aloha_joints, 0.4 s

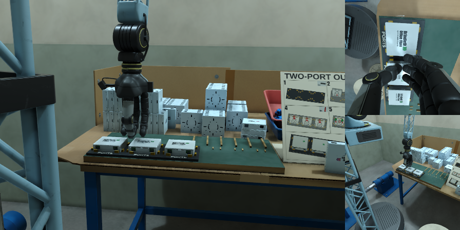R joints -14 69 2 119 9 -8 -15, 506 128 87, 0 1 -100, 93 36 0, 0, tips 0 -14 176, 30 10 178, 0 10 178, -30 11 178. Torso joints 799. Base. Camera -257 -421 339, 86 46 -21, 47 -88 1
[-0.248, 1.206, 0.029, 2.071, 0.156, -0.141, -0.261, 0.00, 0.000, -0.014, 0.176, 0.030, 0.010, 0.178, 0.000, 0.010, 0.178, -0.030, 0.011, 0.178, 0.799, 0.000, 0.000, 0.000]

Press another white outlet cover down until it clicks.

[-0.170, 1.220, 0.021, 2.049, 0.107, -0.131, -0.293, 0.00, 0.000, -0.013, 0.176, 0.030, 0.010, 0.178, 0.000, 0.011, 0.178, -0.030, 0.011, 0.178, 0.799, 0.000, 0.000, 0.000]
